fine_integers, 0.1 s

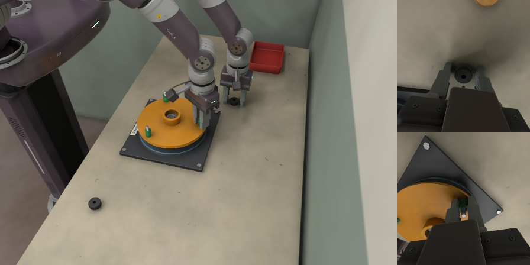R 523 -21 75, 0 -1 -100, 87 -50 0, 17. L 570 171 12, 0 0 -100, 100 8 0, 46. Base. Camera 757 -650 737, -25 64 -73, 93 36 0
52338,-2129,7532,27160,15699,-104,1656,56973,17056,1203,21321,23049,-30,4643,0,0,0

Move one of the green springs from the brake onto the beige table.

52368,-2137,7934,27156,15696,-97,14,57055,17025,1143,21310,23045,-61,4679,1,-5,-1
